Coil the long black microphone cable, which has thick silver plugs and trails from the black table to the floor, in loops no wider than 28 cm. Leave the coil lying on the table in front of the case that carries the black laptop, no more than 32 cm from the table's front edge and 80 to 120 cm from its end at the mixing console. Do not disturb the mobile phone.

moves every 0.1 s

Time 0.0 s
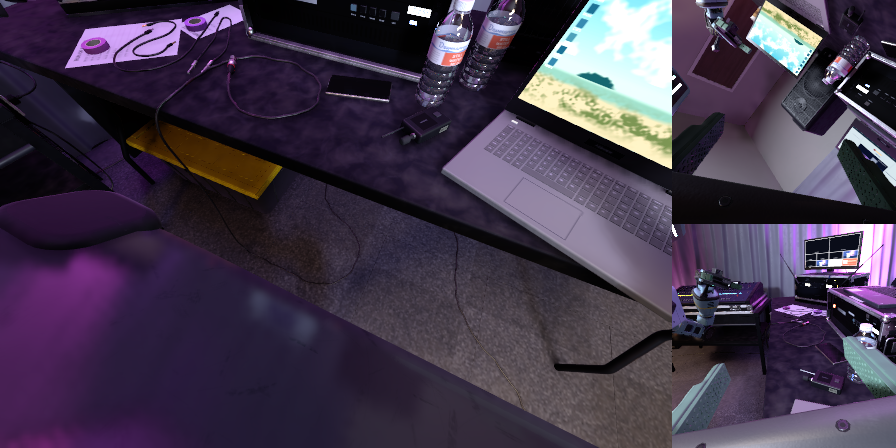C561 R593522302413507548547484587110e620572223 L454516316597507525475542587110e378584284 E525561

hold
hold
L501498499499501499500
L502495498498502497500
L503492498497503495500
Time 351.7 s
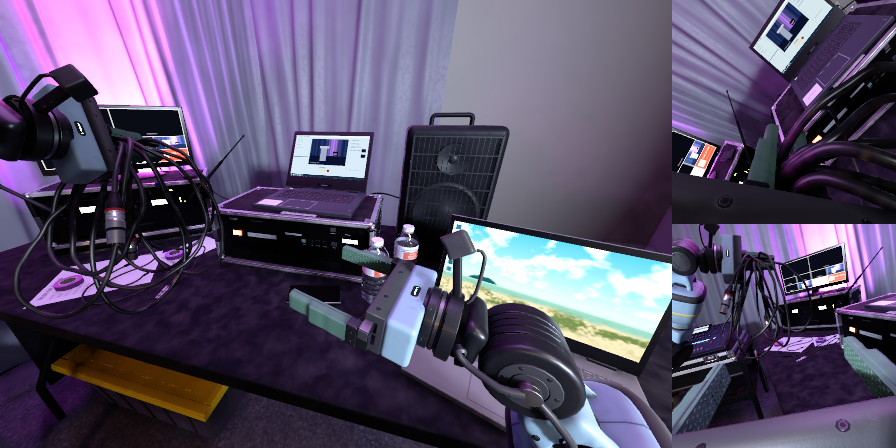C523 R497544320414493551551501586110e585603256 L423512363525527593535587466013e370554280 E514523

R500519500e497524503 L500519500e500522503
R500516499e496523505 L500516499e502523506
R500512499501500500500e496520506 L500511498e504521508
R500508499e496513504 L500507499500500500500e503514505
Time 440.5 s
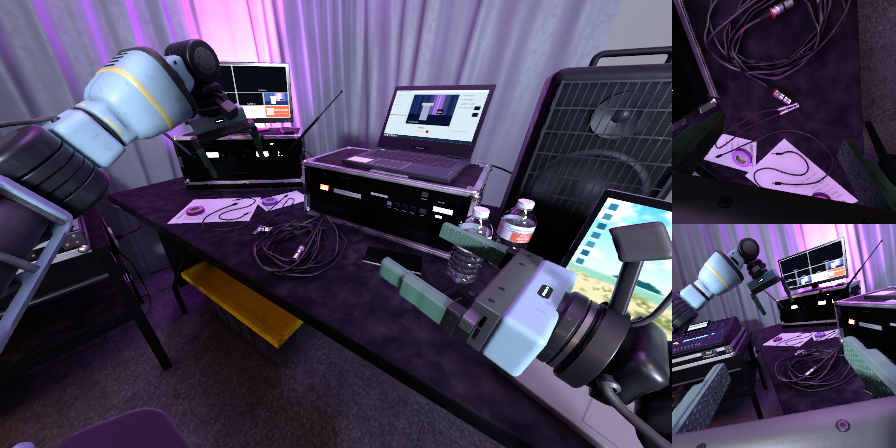C528 R526539314437493577578500563110e585602227 L441540402514597520414522454110e411522326 E534528

hold
hold
L502511502497485495489e497502501
L503520505494470490477e494507499
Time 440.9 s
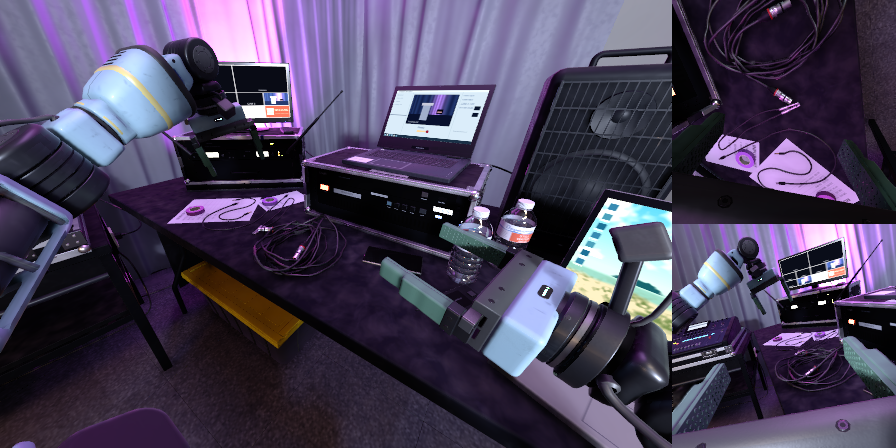C528 R526540314437493577578500563110e585602227 L441541402515597519417523448106e411523326 E534529

L503524507493465488500
L504523508493466488485
L505523507494466488500
L504523507494465488489
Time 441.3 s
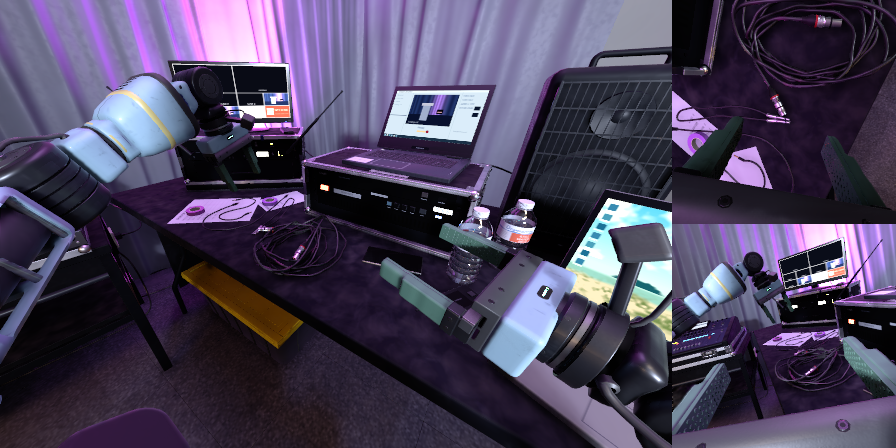C528 R526540314437493577578500563110e585602226 L443552405521596520460527412077e408528327 E534528

L504524508493467488500
L504526509493470489490
L505531511495476491500e497509500
L505536513496483492491e500510502
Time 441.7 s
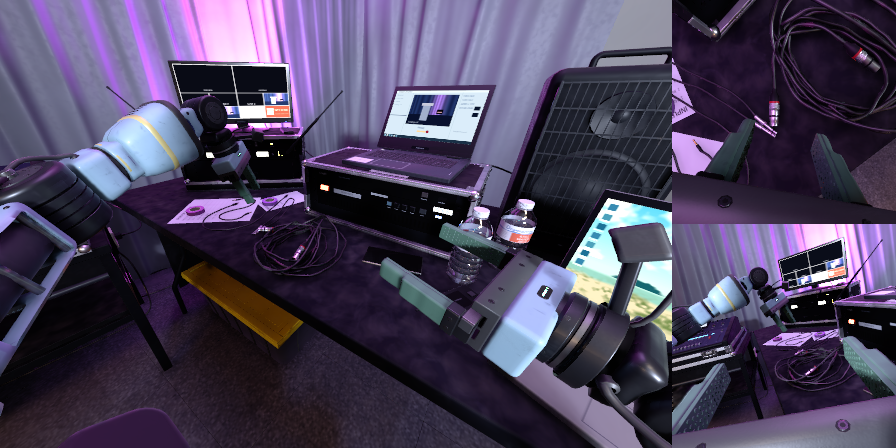C528 R526540314437493577578500563110e585602226 L445564409527594522506521402056e407533327 E534528

L505538515496487493500
L505540516497488493491
L506541516497489493500
L505537514497490494500
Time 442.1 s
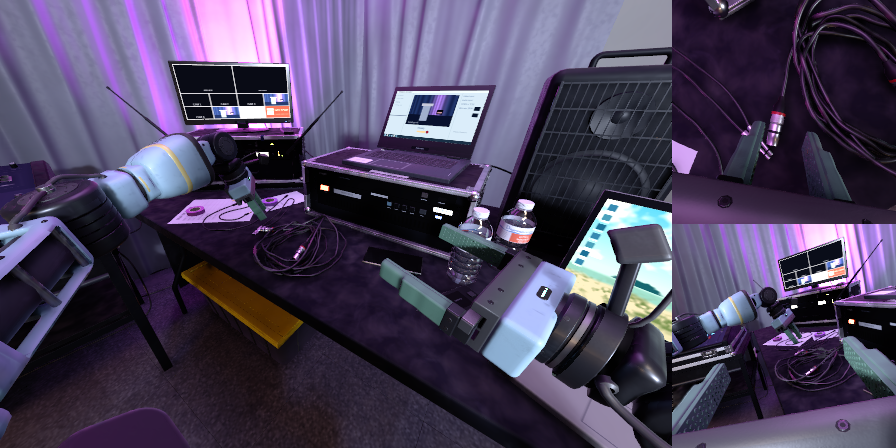C528 R526540314437493577578500563110e585602226 L447582416532592522527514405038e411540330 E534528

L503522508498493497500
L501507503
hold
hold
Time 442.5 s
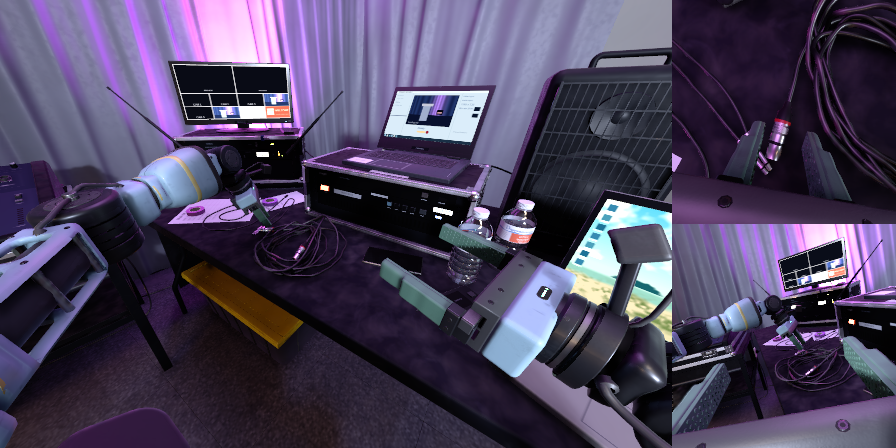C528 R526540314437493577578500563110e585602226 L448587418533591523533511406038e413543331 E534528

L501507501
L503513503
L504516504
L504516504
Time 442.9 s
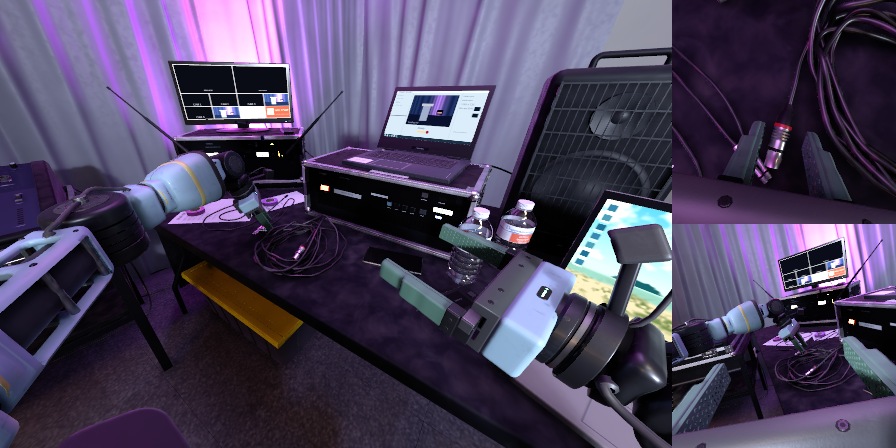C528 R526540314437493577578500563110e585602226 L449592419533591523533511406038e415545332 E534528

L503516503
L504514503
L502509502
hold
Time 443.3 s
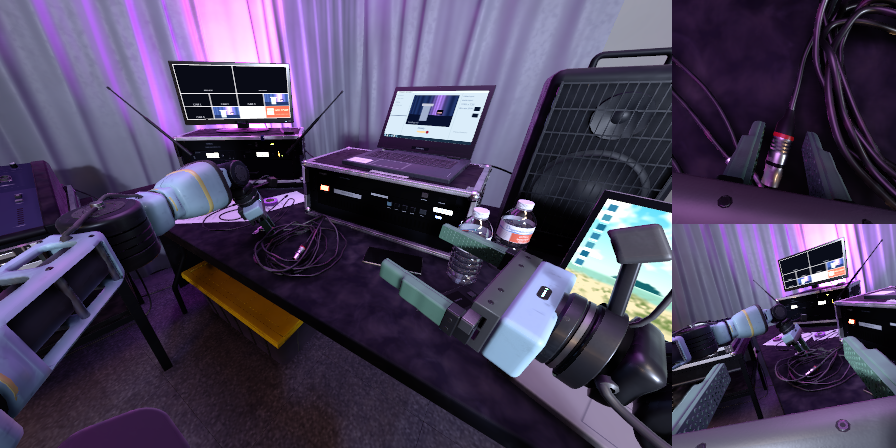C528 R526540314437493577578500563110e585602226 L450597421533591523533511406038e418547332 E534528

L500502500
L500502500500500500495
hold
L500502501500500500495
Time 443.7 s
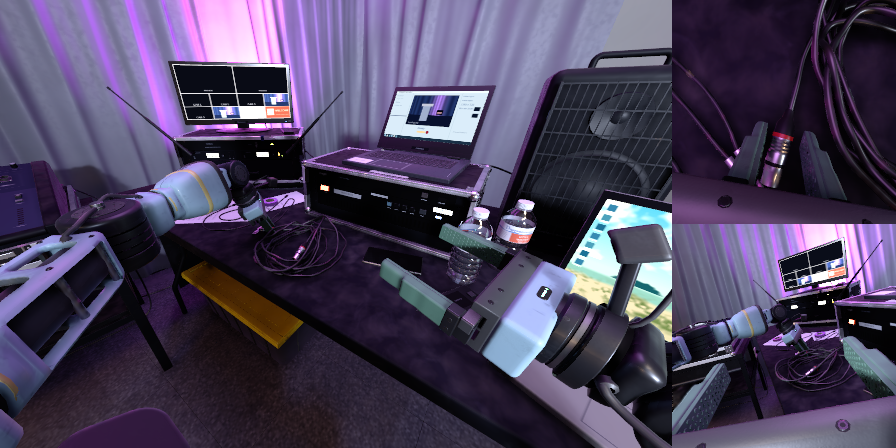C528 R526540314437493577578500563110e585602226 L450597420534591523533511406033e418547332 E534528

hold
L500501501500500500495
hold
L500501501501500500495
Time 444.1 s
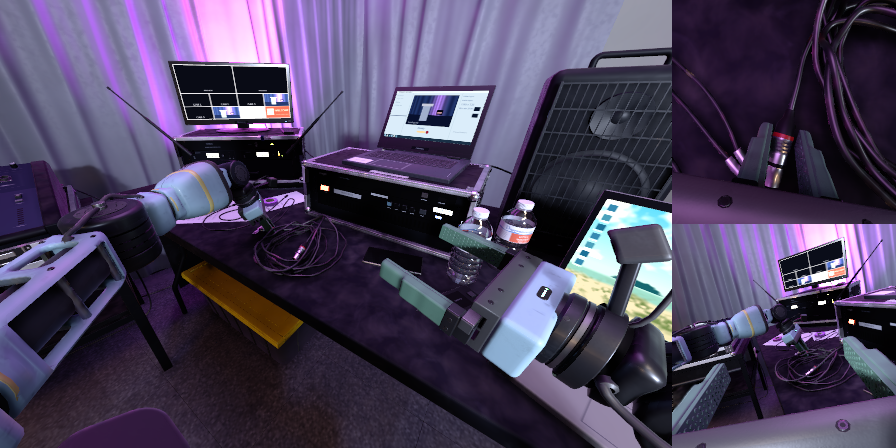C528 R526540314437493577578500563110e585602226 L450597420534591522533511406024e418547333 E534528

hold
L500501500500500500495
hold
L499501500500499500495
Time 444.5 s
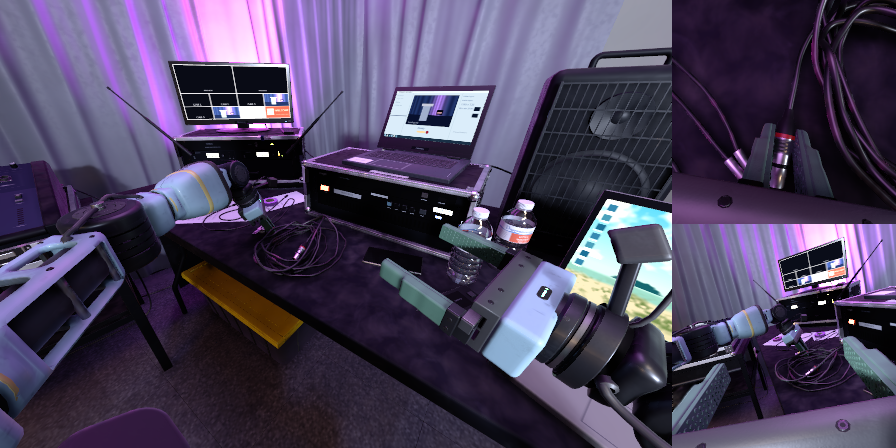C528 R526540314437493577578500563110e585602226 L450597420534591523533511406018e418548332 E534528

hold
hold
L501500500498489499500
L502500500496478498500
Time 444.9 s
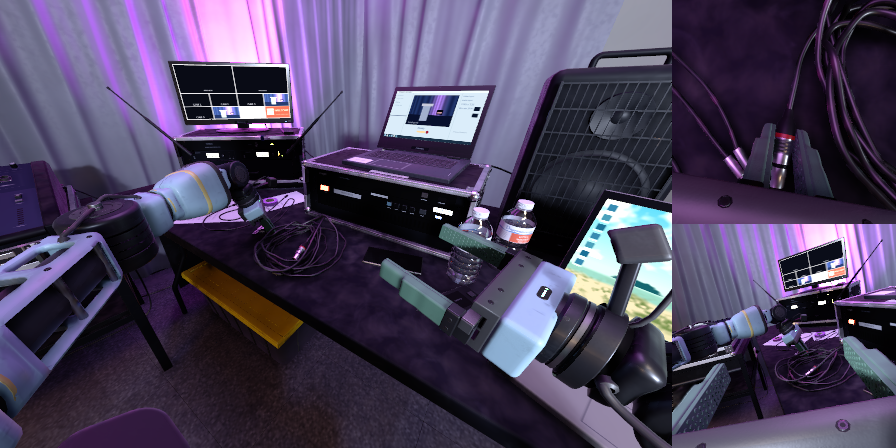C528 R526540314437493577578500563110e585602226 L450597420533591524540510409018e416547332 E534528

L503499500496474498500e491494497
L504499499496474498500
L503499499496474497500
L503499499496474497500
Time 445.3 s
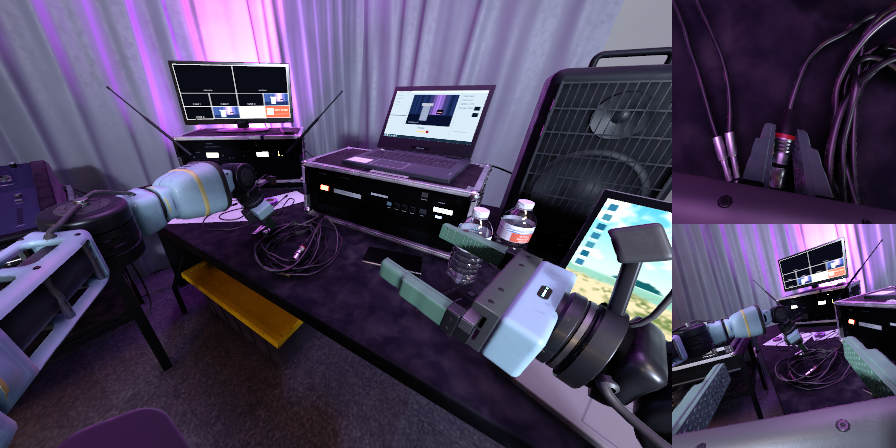C528 R526540314437493577578500563110e585602226 L451597420524592530572503431018e413545331 E534528

L502499499497473498500
L503499500498473499500
L503499500498473499500e505493501
L503500500498473499500
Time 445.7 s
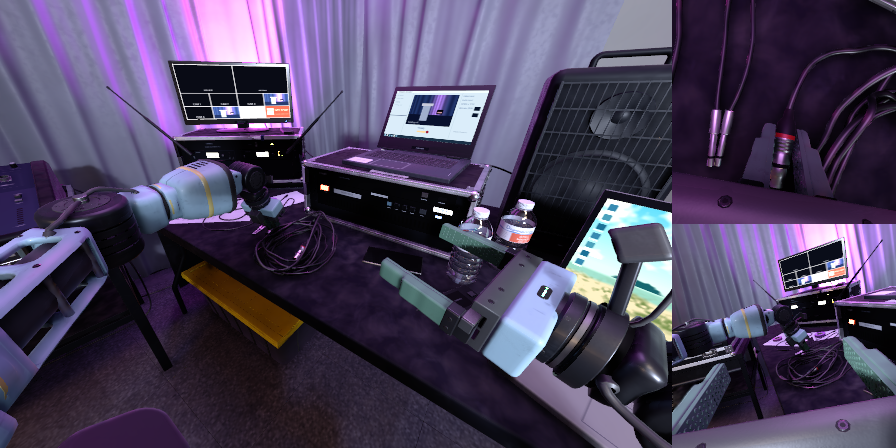C528 R526540314437493577578500563110e585602226 L452597420512593534594500465018e414544331 E534528

L503500501498473499500
L503501501498473500500
L503501500499473500500
L502500500499475500500
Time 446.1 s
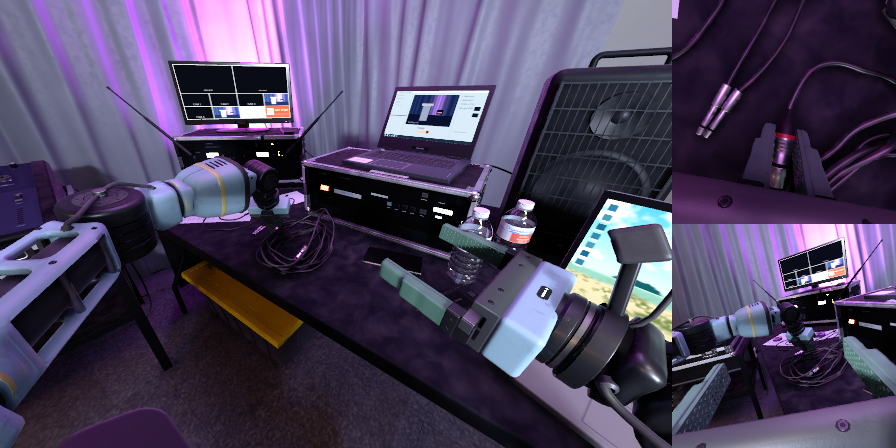C528 R526540314437493577578500563110e585602226 L454597420498594535600500506018e420543333 E534528

L501500500499485500500
hold
L500500500500499500500
hold
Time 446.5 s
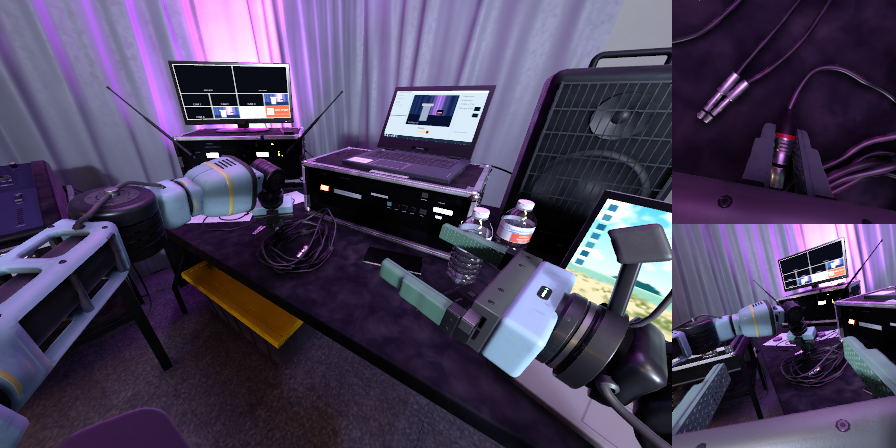C528 R526540314437493577578500563110e585602226 L454597420494594534598500519018e423542333 E534528

L501500500500499500510
L500500500500499500508
hold
hold
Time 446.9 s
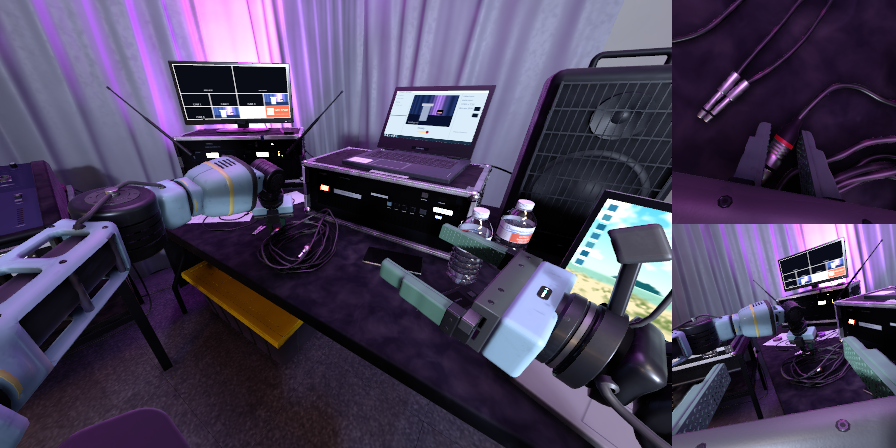C528 R526540314437493577578500563110e585602226 L454597420494594533598500520027e423542333 E534528

L500499500500500500503
L500494500
L499488500500500500509
L498480500e499488498
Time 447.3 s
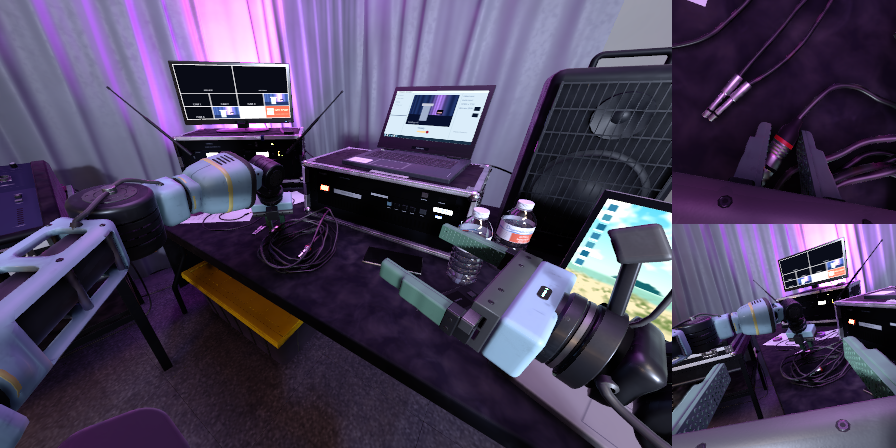C528 R526540314437493577578500563110e585602226 L454594420494594533598500519027e423542333 E534528

L497473499500500500516
L497467497
L497466495500503501510
L496469495500513504500
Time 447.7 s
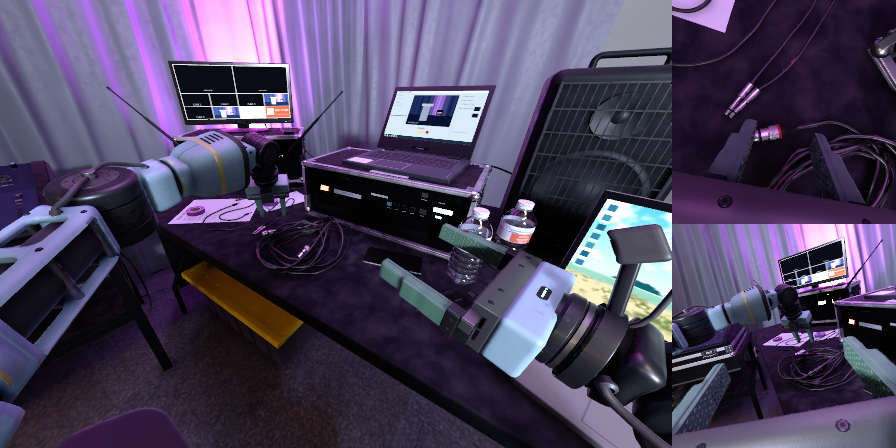C528 R526540314437493577578500563110e585602226 L452580418494594534599501515053e421535332 E534528

L495474495500525507509
L494477494500532508500
L494479493500535509510e487490495
L495479493499536509500
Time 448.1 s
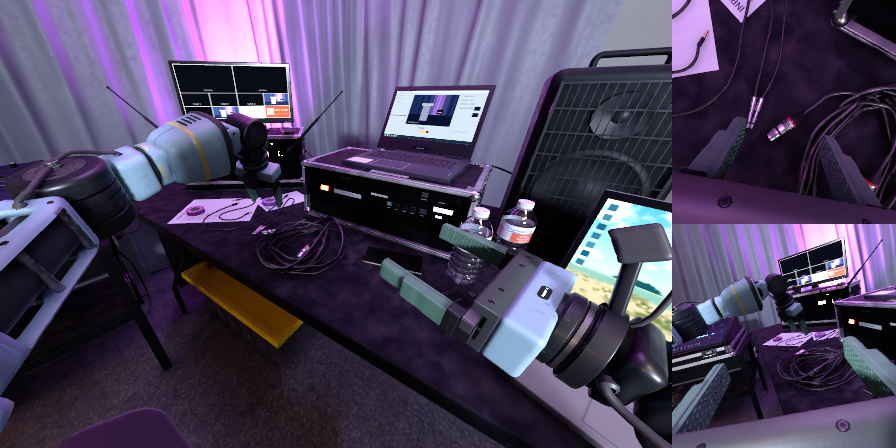C528 R526540314437493577578500563110e585601226 L450569416500594535593513466072e415531330 E534528

L494479493499535509509
L494480493500535509500
L494480493500536509509
L494481493500536509500
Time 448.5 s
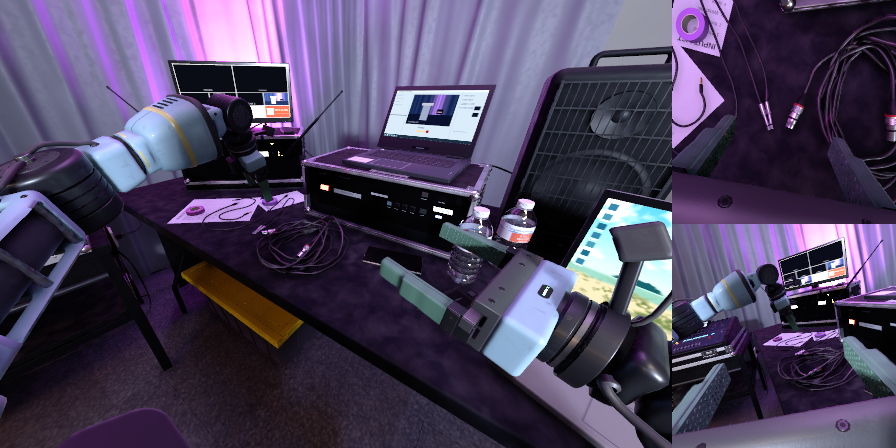C528 R526539314437493577578500563110e585602227 L447560412507595532560522423090e412529328 E534528

L495481494500536510504
L495482494501536510500e499491497
L495484494502536509504e496490495
L495485494503535509500e496494497
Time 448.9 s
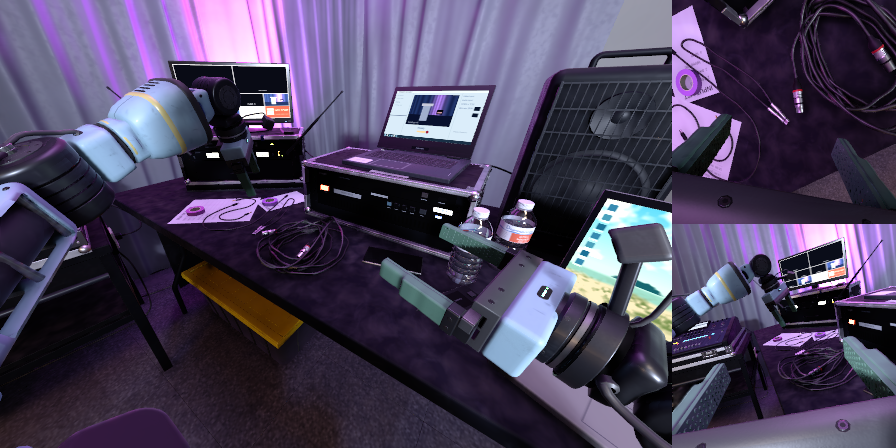C528 R526540314437493577578500563110e585602226 L445553410511595529507528404098e411525327 E534528

L495486494503535509504e498497499
L496486494503536509500e499496499
L495485494503536509504e500494498
L495485494503536509500e502493499
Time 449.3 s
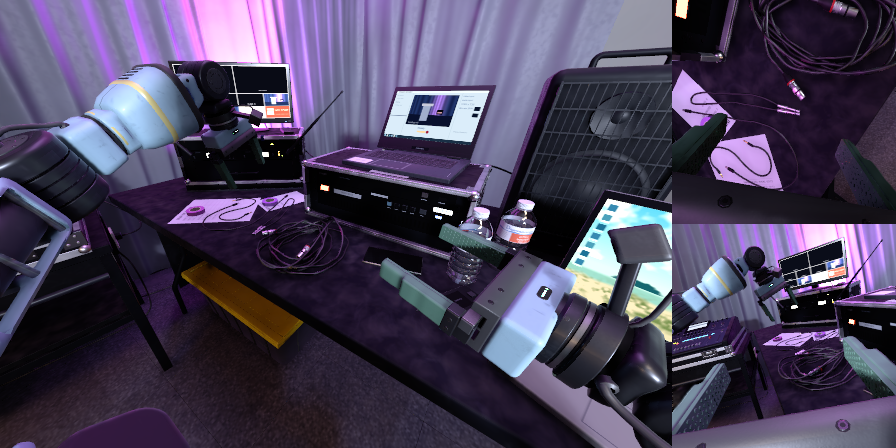C528 R526540314437493577578500563110e585602226 L443546407514595526453530417106e410524326 E534528

L495485495504536509504e502493499
L495486494504535510500
L496486494503533509500
L498491497501521505500
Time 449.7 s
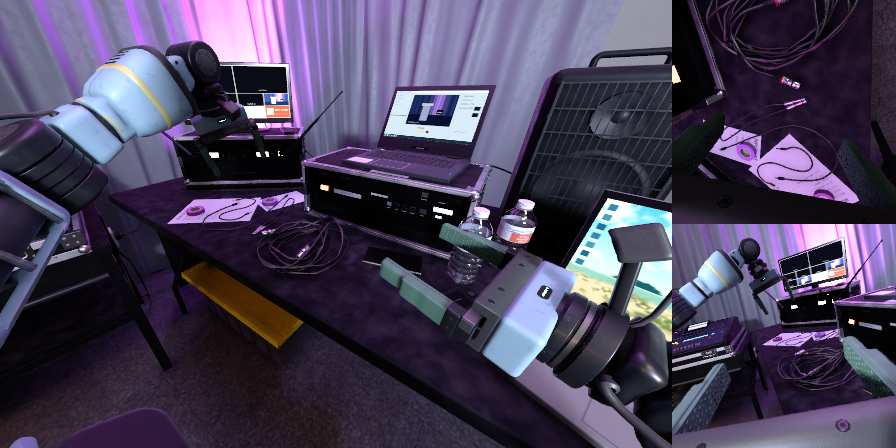C528 R526540314437493577578500563110e585602226 L441540405515596523416525452110e412521326 E534528

L499498499
hold
hold
L503511487499495499477
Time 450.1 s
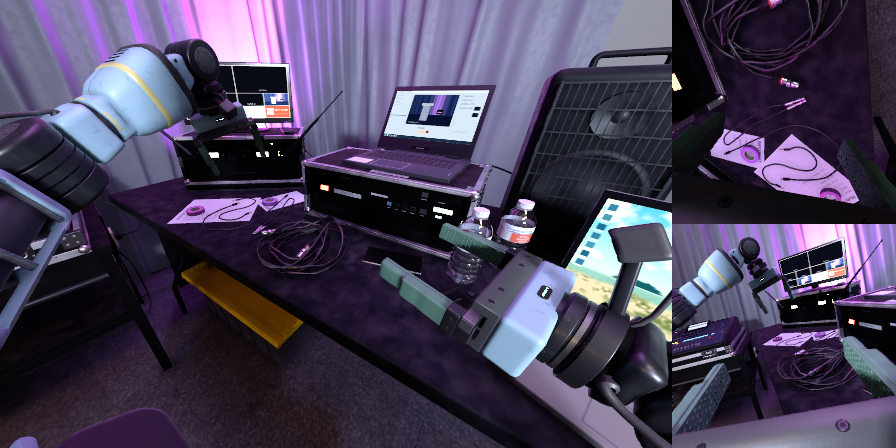C528 R526540314437493577578500563110e585602226 L441540404515596523415525453110e412520326 E534528

L506521473498491498500
L505526466498490498460
L507529462497488497471
L509533458497487497462
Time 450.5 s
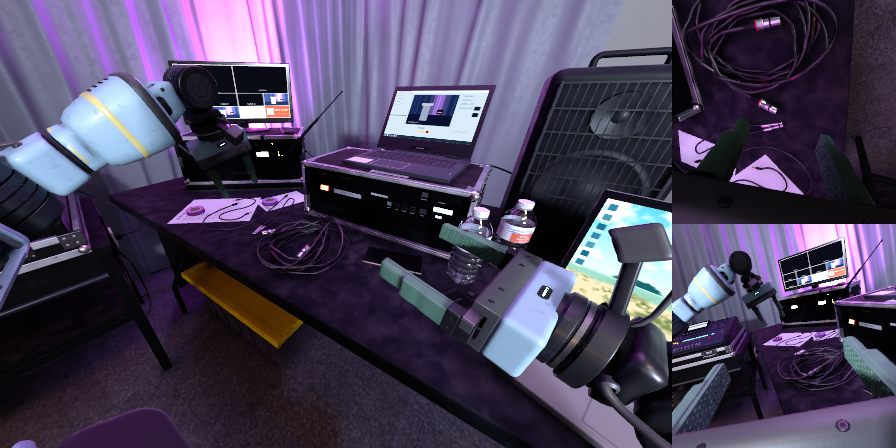C528 R526540314437493577577500563110e585602226 L444552388514596523425525439057e396529321 E534528

L509534457496487497500
L509534456496486496466
L509534456496486496500
L509535461496488497483
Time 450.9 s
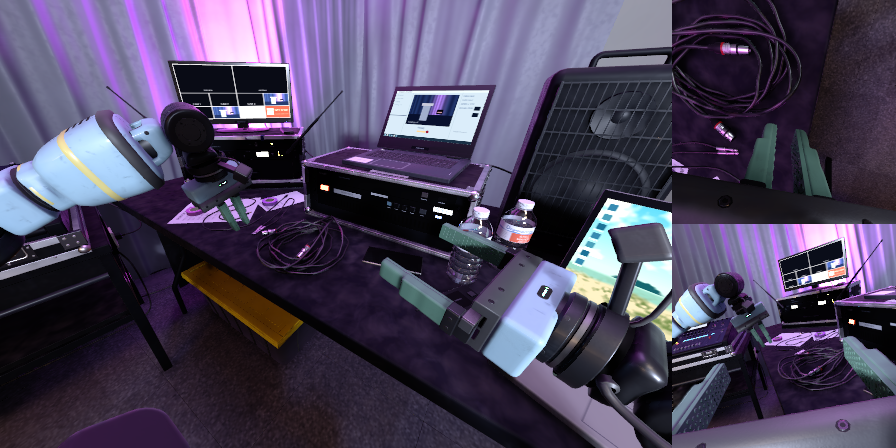C528 R526540314437493577577500563110e585602226 L448567370513597521440525424009e385538314 E534528

L509538472497492498500
L509541483498496498492
L509543490499499499500
L510540495
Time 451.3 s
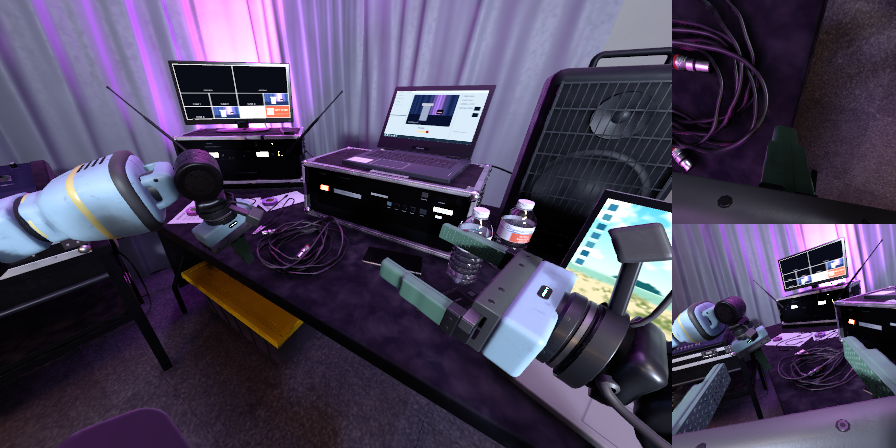C528 R526540314437493577578500563110e585602226 L452585363514597520445524420000e381543311 E534528

L510531501
L510521507
L510511512
L510504514
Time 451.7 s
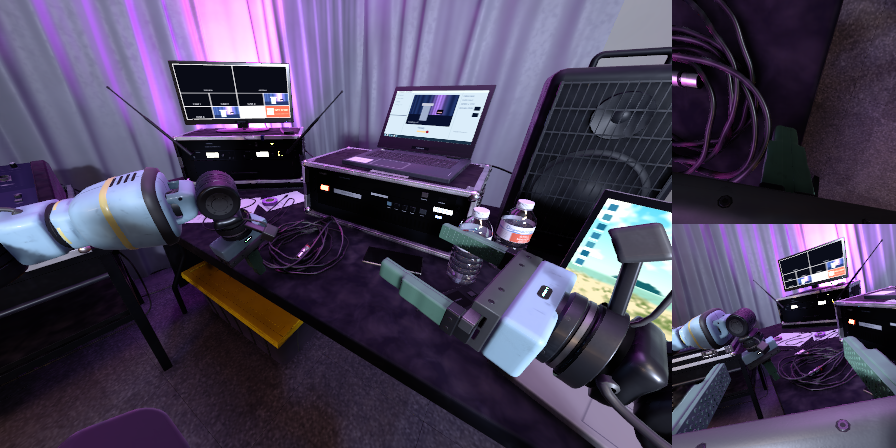C528 R526540314437493577578500563110e585602226 L456593367513597520445524420000e384544314 E534528

L510501515
L510500515
L510500515
L509500512
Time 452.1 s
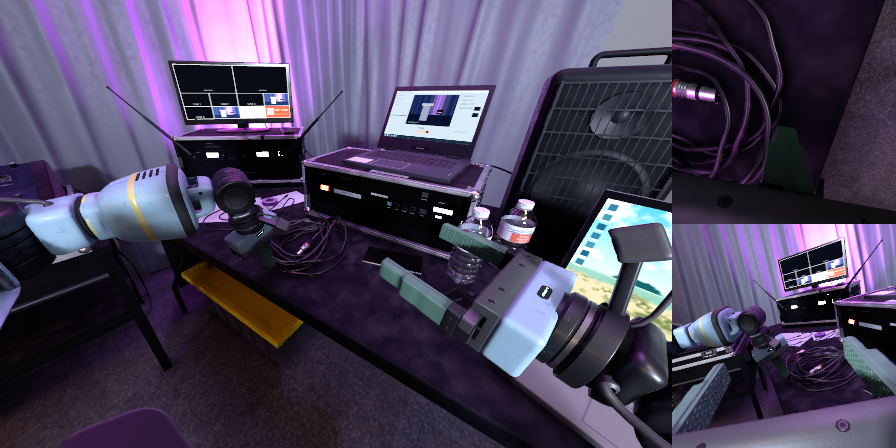C528 R526540314437493577578500563110e585602226 L461593373514597520445524420000e390543319 E534528

L505500506
hold
hold
L495499494
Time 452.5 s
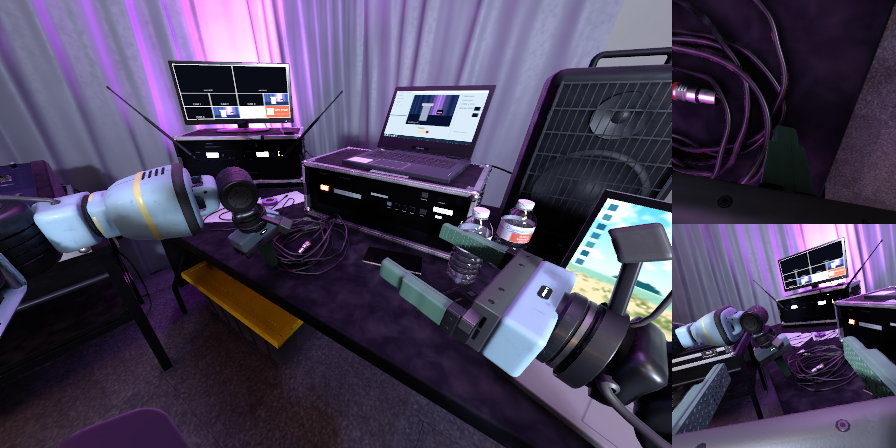C528 R526540314437493577578500563110e585602226 L461593373514597520445524420000e391543320 E534528

L491499487
L489499484
L489497485500500500510
L490488488500500500507
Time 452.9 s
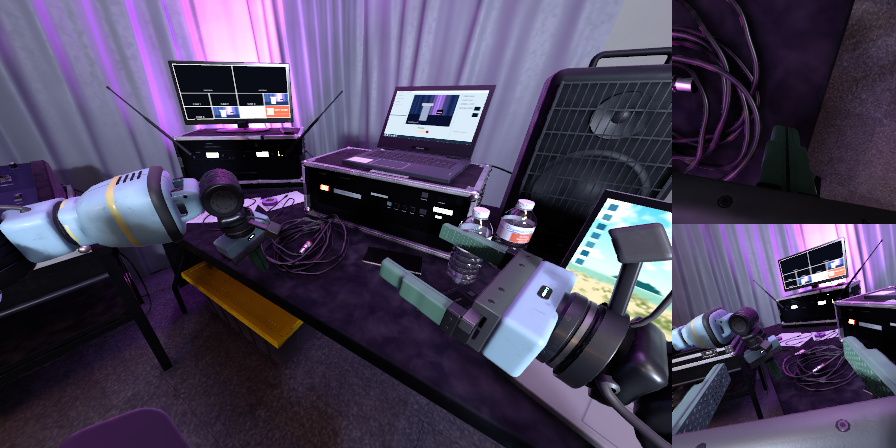C528 R526540314437493577578500563110e585602226 L457592367514597520445524420007e385543315 E534528

L492477491500500500510
L493468495
L494462500500501500519
L492461512500504501500e506489503
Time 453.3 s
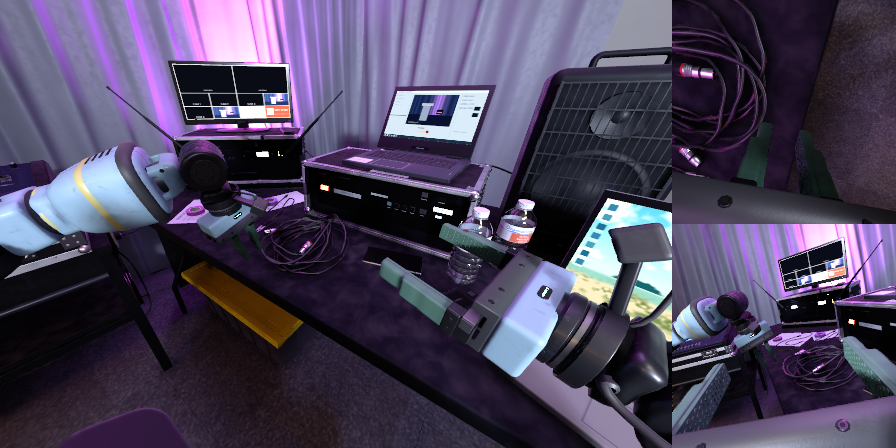C528 R526540314437493577578500563110e585602226 L453577366514597520444525421027e384542314 E534529

L491463524501508502524e511487507
L490465532502510503500e514487510
L488467536503511503527e516487511
L488466538504512503500
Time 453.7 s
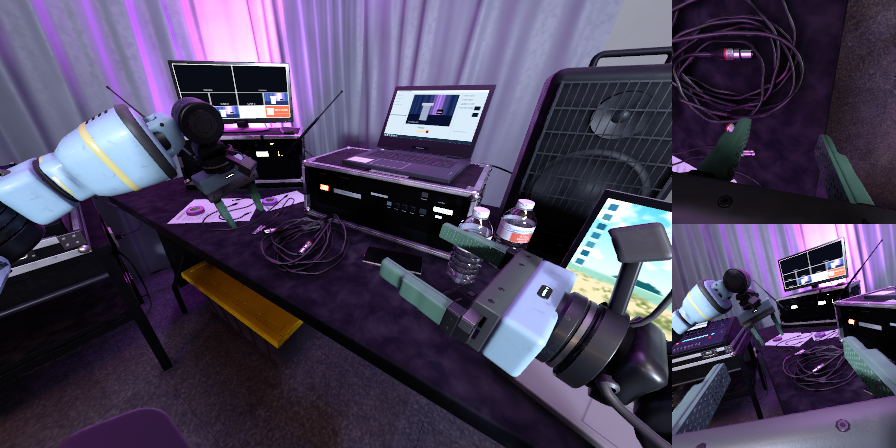C528 R526540314437493577578500563110e585602226 L449562380514597521431525432068e389536318 E534529

L488466537504512503527
L489466538503511503500
L489467538503511503528
L489469535503511503500
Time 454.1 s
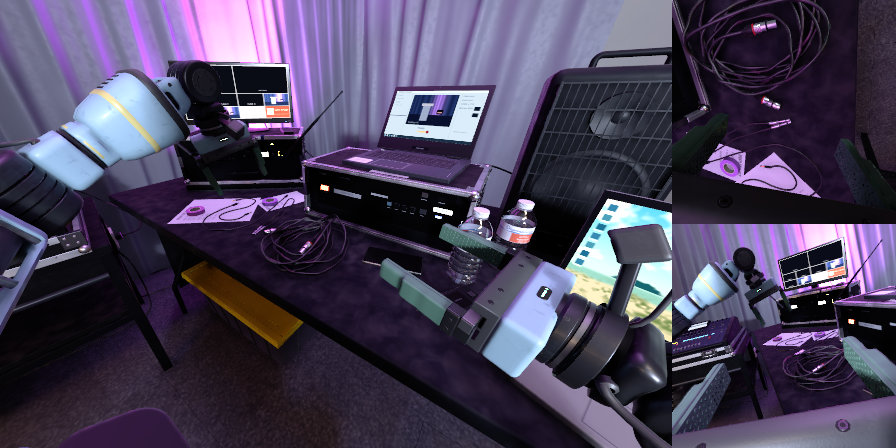C528 R526540314437493577578500563110e585602226 L444547397515596522419524446110e401529324 E534528

L490472533503510503500
L493479524503507502500
L497491511
hold
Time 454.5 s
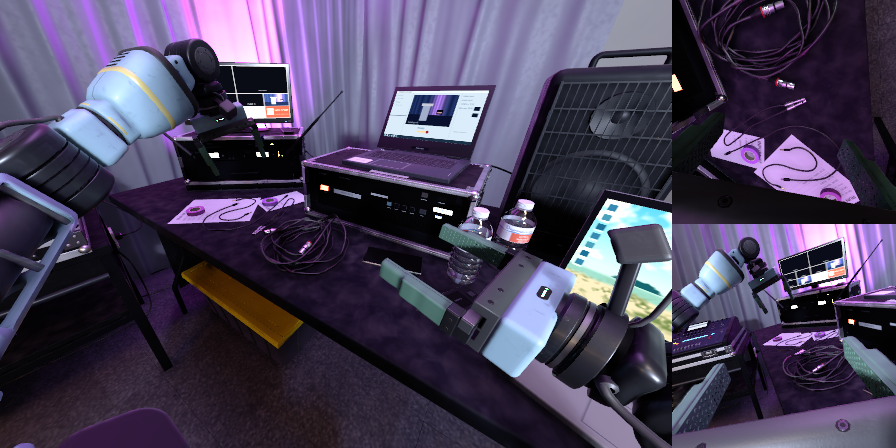C528 R526540314437493577578500563110e585602226 L441540404515596523414524454110e412522327 E534528

hold
hold
hold
L511515497499494499474
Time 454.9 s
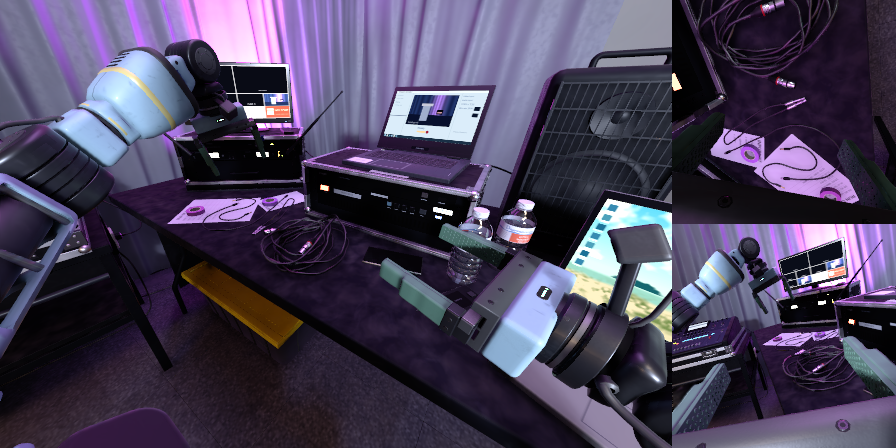C528 R526540314437493577578500563110e585602226 L442541404515596523415525453110e412522327 E534528

L523530493497489497460
L528536492497487497460e491515501
L528534491497487497460e494512501
L528533490497487497460e497510501
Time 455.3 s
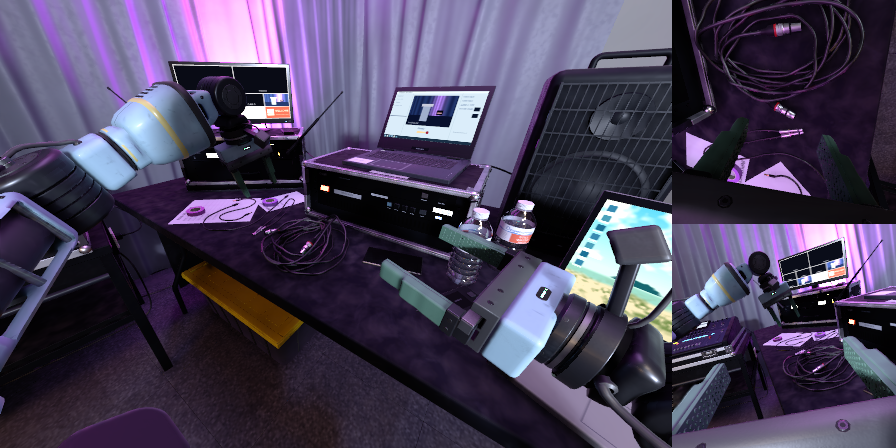C528 R526540314437493577578500563110e585602226 L454556401514597522427525436060e409529327 E534528

L528534491497487497460
L528534492496487496460
L527534492496487496462
L521534494498491498500
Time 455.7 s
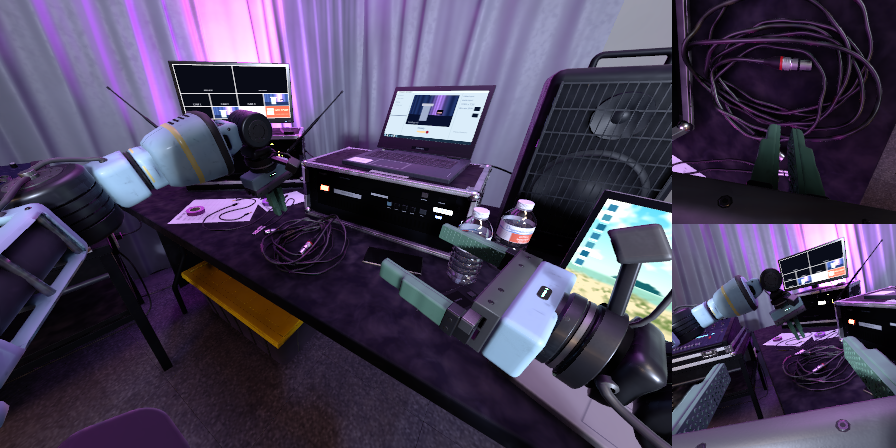C528 R526540314437493577578500563110e585602226 L466571397514597520442524422002e410534329 E534528

L515533497499495499500
L510533499
L507533500
L506533501e502509502
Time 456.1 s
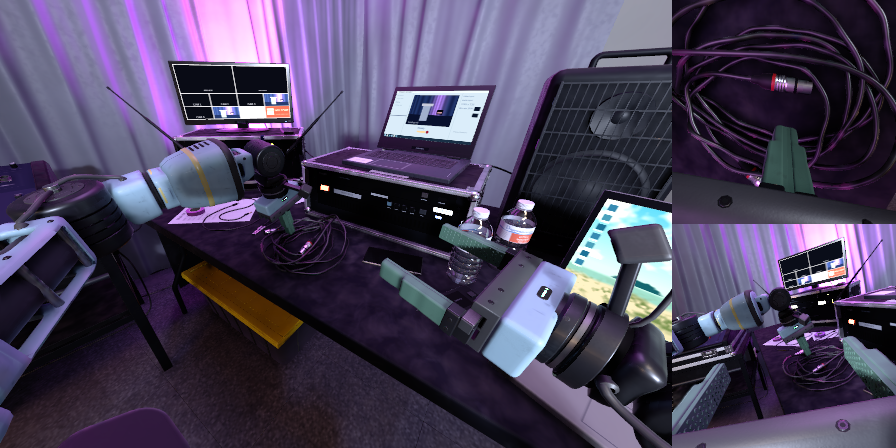C528 R526540314437493577578500563110e585602226 L470586397513597520445524420000e411539330 E534528

L505532501e501509501
L503527498e499507500
L499521495
L495512491
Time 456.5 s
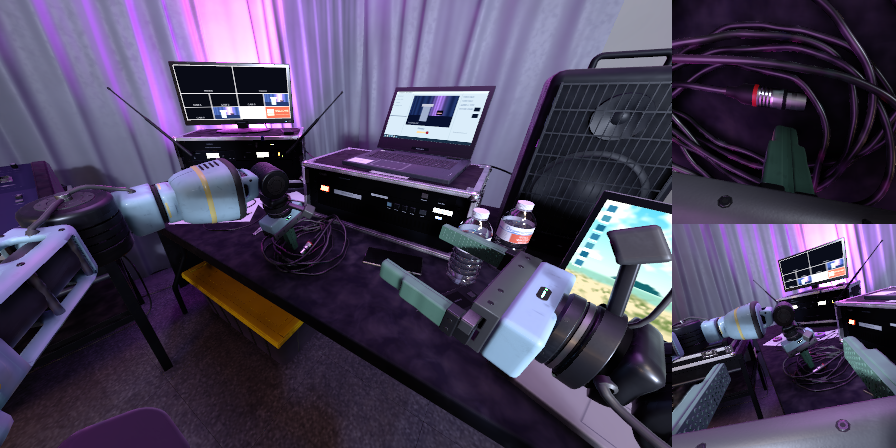C528 R526540314437493577578500563110e585602226 L470597396513597520444524420000e410543330 E534528

L492506488
L491501487
L491500486
L491500486
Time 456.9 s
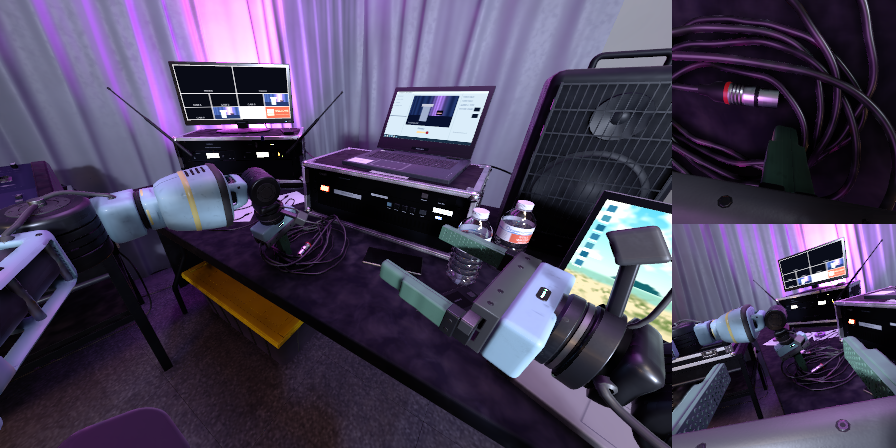C528 R526540314437493577578500563110e585602226 L467598390513597520444524421000e404544327 E534528

L491500486
L491500485
L492500486
L495500492
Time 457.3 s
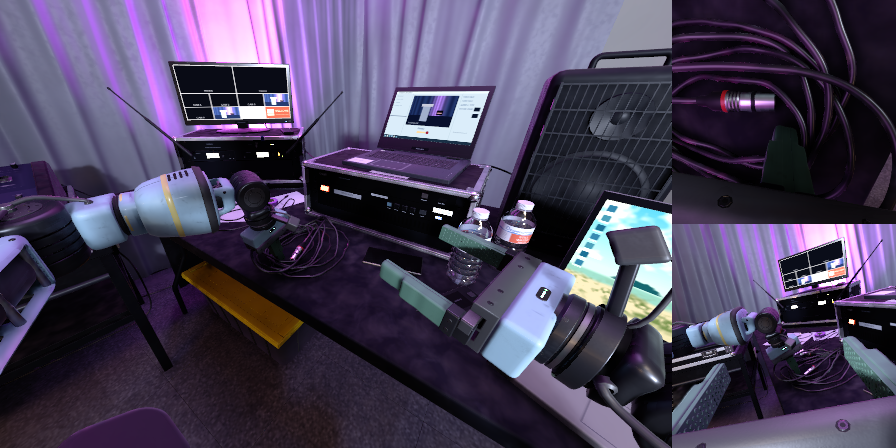C528 R526540314437493577578500563110e585602226 L463598384513597520444524420000e397544324 E534528

hold
hold
hold
hold
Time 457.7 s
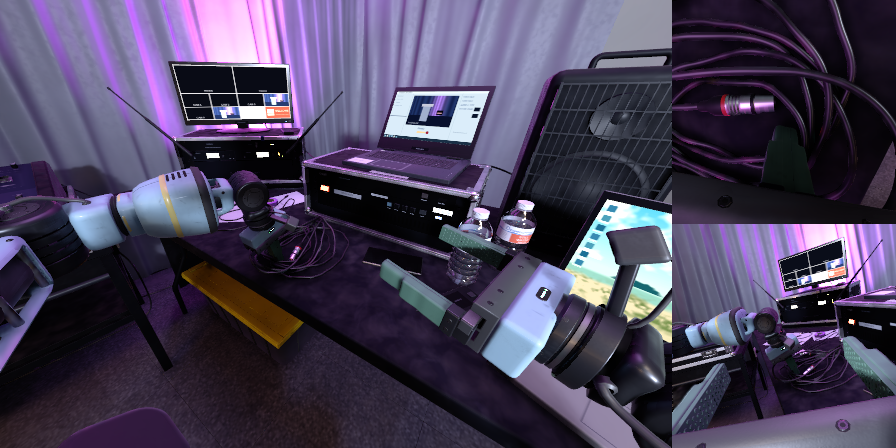C528 R526540314437493577578500563110e585602226 L463598384513597520444524420000e397544324 E534528

L504499506
L507498512
L509497514
L508493513
